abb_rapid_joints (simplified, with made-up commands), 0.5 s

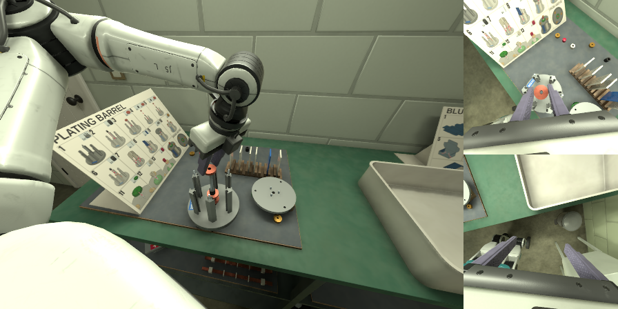R joints -12 130 27 103 -49 90 -153, 384 -348 289, 0 0 -100, 0 -100 0, 128. L joints 131 42 -116 121 -75 100 -31, 380 271 200, 7 40 -91, 98 -18 0, 37. Torso joints 368. Head 32 38. Camera 143 46 490, 67 42 -62, 53 -85 0
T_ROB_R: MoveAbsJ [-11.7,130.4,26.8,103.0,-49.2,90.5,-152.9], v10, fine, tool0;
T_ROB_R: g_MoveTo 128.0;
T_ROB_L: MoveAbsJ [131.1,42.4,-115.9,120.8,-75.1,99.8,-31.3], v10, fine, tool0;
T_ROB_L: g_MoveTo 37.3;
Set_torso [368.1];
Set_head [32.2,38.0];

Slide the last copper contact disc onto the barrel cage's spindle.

T_ROB_L: MoveAbsJ [126.8,42.2,-117.9,122.8,-79.6,96.4,-28.4], v80, fine, tool0;
T_ROB_L: g_MoveTo 29.4;
